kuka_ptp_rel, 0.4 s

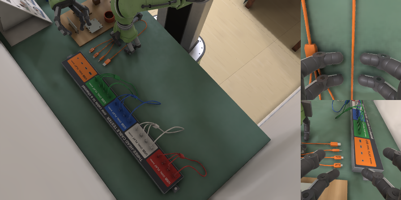R joints 21 -18 60 47 98 -109 17, 528 -129 105, 32 83 -45, 94 -22 26, 88, tips 18 -46 146, 18 58 147, -18 25 147, -18 -27 147. L joints -27 -10 35 78 134 128 66, 419 20 -2, 0 -1 -100, 10 99 -1, 22, tips 18 19 131, 18 -19 131, -18 -18 131, -18 19 131. Torso joints 735. Base. Camera 885 431 980, -32 -17 -93, -61 79 6

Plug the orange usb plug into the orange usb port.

R: GRIP(61.6)
R: SET_thumb({thumb_x 0.0, thumb_y 15.7, thumb_z -0.1})
R: SET_index({index_x 0.0, index_y -12.8, index_z -0.1})
R: SET_middle({middle_x 0.0, middle_y 5.3, middle_z -0.9})
R: SET_ring({ring_x 0.0, ring_y -3.3, ring_z -0.1})
L: GRIP(9.1)
L: SET_thumb({thumb_x 0.0, thumb_y -6.1, thumb_z -0.4})
L: SET_index({index_x 0.0, index_y 7.9, index_z -0.3})
L: SET_middle({middle_x 0.0, middle_y 7.7, middle_z -0.4})
L: SET_ring({ring_x 0.0, ring_y -7.7, ring_z -0.5})
